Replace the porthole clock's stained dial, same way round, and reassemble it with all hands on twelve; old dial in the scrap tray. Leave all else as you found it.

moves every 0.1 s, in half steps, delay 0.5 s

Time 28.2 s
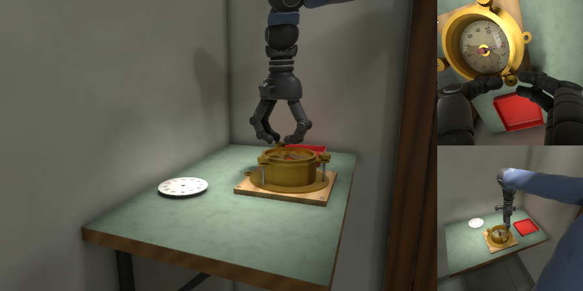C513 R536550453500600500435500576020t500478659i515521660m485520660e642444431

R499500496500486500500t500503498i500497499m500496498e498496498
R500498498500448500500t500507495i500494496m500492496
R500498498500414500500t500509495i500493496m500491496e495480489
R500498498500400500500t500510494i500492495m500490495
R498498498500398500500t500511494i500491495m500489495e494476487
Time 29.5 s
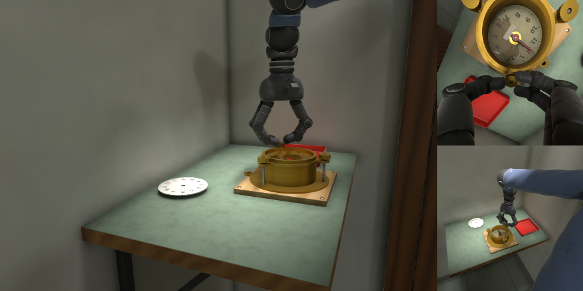C513 R537550454500600500404500470014t500481658i515517660m485518660e640434426

R499498494500398500500
R499500494500398500500e482472482
R499500494500396500500
R499500494500398500500
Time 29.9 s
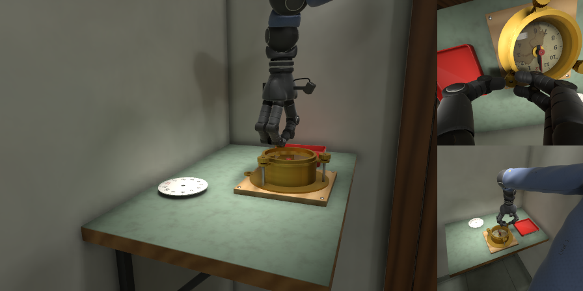C513 R536550454500600500449500414014t500481659i515517660m485518660e637428422

R499500494500398500500e479474477
R499500494500398500500
R499500494500398500500
R499500494500398500500e473474474
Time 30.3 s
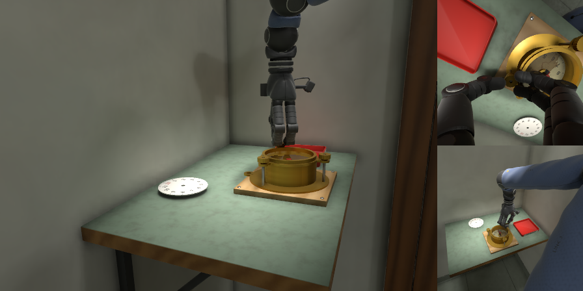C513 R536550454500600500529500404014t500480659i515517660m485517660e634421417

R499500492500398498500
R499500492502398498500
R499500492500398500500e471476472
R499500492500396500500e471476472
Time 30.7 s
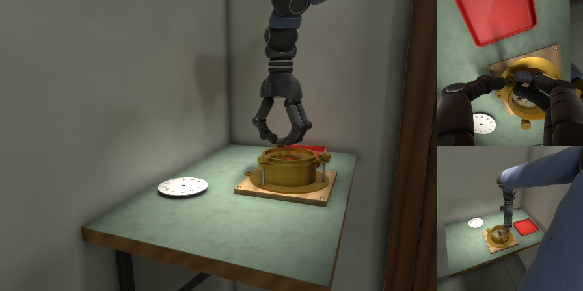C513 R536550454500600500580500441014t500480659i515517660m485517660e631415412

R499500492500398500500e469476472
R501502492500400500500e467478472
R501502492500402500500e469482474
R501502492500414500500t500507496i500494497m500493497e481492488
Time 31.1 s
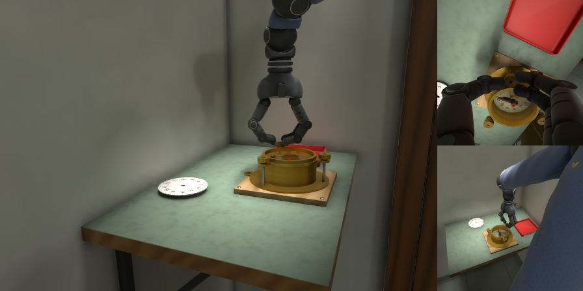C513 R536550454500600500599500510014t500480658i515517660m485517660e625409405

R501502494500452500500t500502499i500499499m500498499e499506508
R501500494500482500500t500498500i500501500m500501500e512514518
Rt500497500i500502500m500502500e515518522
R499498496500512500500t500495500i500504500m500504500e524528533
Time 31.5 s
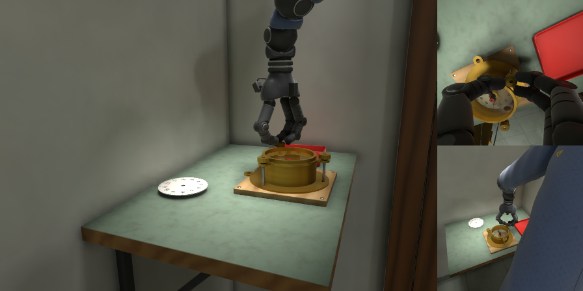C513 R536550454500600500567500574014t500481659i515517660m485518660e619403398

R498494498500548500500t500495500i500505500m500505500e547552560
R498492500500584500500i500505500
R498496500500600500500i500502500
R496496498500602498500
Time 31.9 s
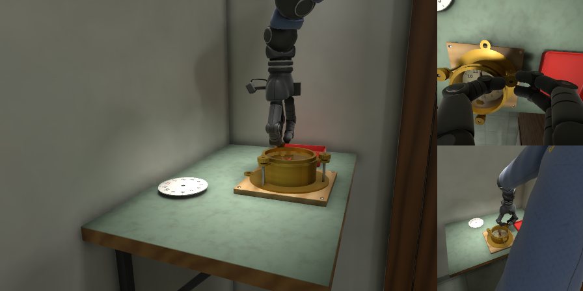C513 R536550454500600500541500591015t500480658i515518660m485518660e620404399

R496496498500600498500
R498498500500600500500
R500498500500602500500
R500498500500602500500e515534528
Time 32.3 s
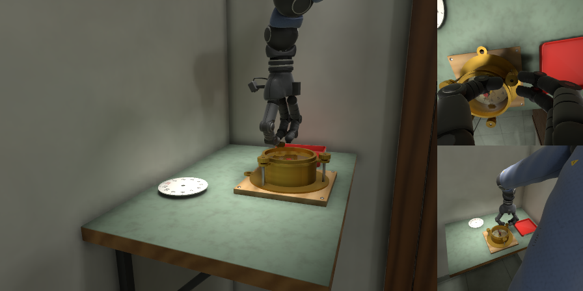C513 R536549454500600500574501567026t500475658i515524660m485523660e629412409

R500496498500602498500
R500498498500602498500
R498498498502600500500
R500498498500602500500e511534524
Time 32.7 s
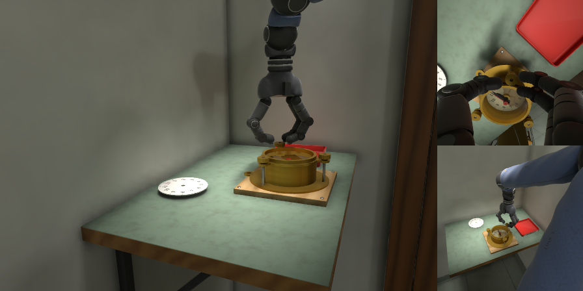C513 R536549454500600500600500501026t500475658i515524660m485523660e634420416

R500498498500600500500
R500498498500600500500
R500498498500600500500e508530519
R501498496500602500500
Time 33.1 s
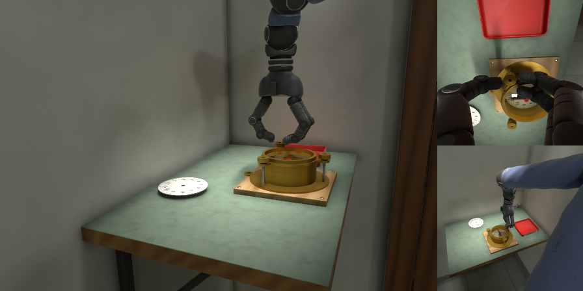C513 R536549454500600500574500433026t500475658i515524660m485523660e637426421

R499496496500600498500
R501496496500602500500e504532519
R500498498500600500500
R500498498500600500500
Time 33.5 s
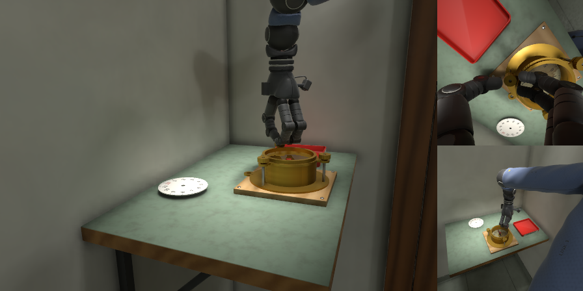C513 R536549454499600500510500400026t500475658i515524660m485523660e640432424

R499498496500600500500e502528516
R499498496500602500500
R499498496500600500500
R499500496500602500500e502528512
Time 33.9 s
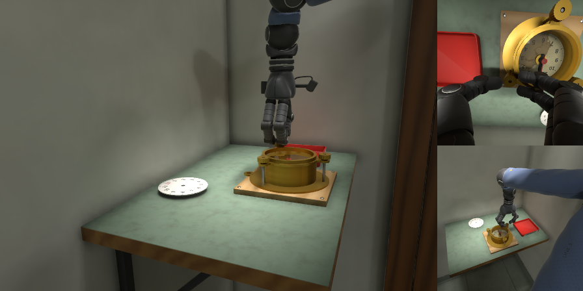C513 R537549454500600500440500420026t500475658i515524660m485523660e642438428

R499498496500600500500
R497496496500598500500e499520510
R496500498500594500500e496496499
R496502498500588500500t500504501i500496500m500496500e495490495
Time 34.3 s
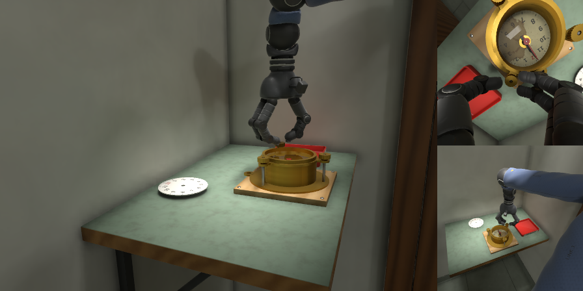C513 R537549453500600500402500480026t500475658i515524660m485523660e643444431

R499502496500556500500t500506501i500494500m500495500e497492496
Rt500505500m500495500
Rt500504500i500494500m500495500e498494498
Ri500494500m500499500
